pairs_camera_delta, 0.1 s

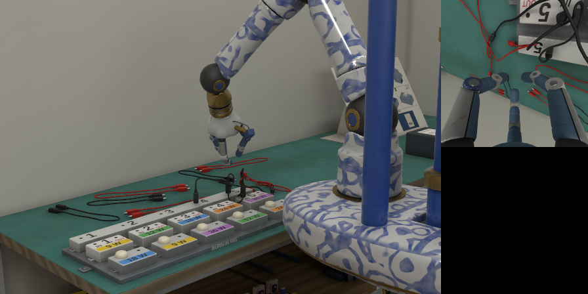R 26 21 1864, 16 75 64, -94 31 -13, 29, tips 0 -22 147, 19 11 146, -20 12 146. Base. Camera 599, -2 -97 -24

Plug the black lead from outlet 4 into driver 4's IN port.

position x=+42 y=+20 z=+19 rotation rx=+1.8 ry=-15.8 rz=-17.2 grip=+1 thumb thumb_x=+0 thumb_y=+0 thumb_z=+0 index index_x=+0 index_y=+0 index_z=+0 middle middle_x=+0 middle_y=+0 middle_z=+0 | base forward=+0 left=+0 turn_left=+0.0
